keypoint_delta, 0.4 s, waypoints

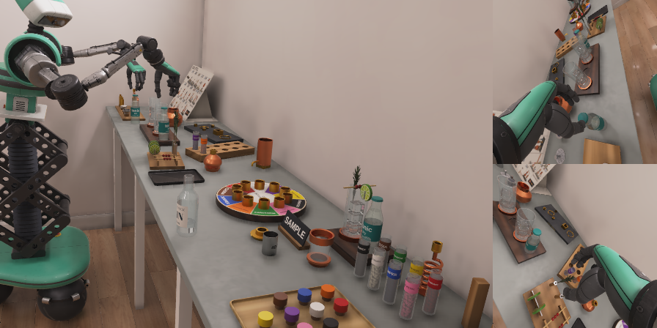R -295 311 1822, 1 100 1, 65 -1 76, 52, tips 15 13 124, 24 80 125, 6 80 125, -10 40 66, -22 39 59. L -539 380 2345, 0 100 -1, -77 1 63, 40, tips 15 -19 124, 24 -75 125, 6 -75 125, -10 -40 66, -21 -39 60. Base. Camera 568, 2 30 95, 100 -7 0

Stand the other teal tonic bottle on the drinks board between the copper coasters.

R508488461502500492496500508t500500500i500500500m500500500r500501500l500500500 L500500500503500498496500504t500501500i500500500m500500500l501500499 B500500500
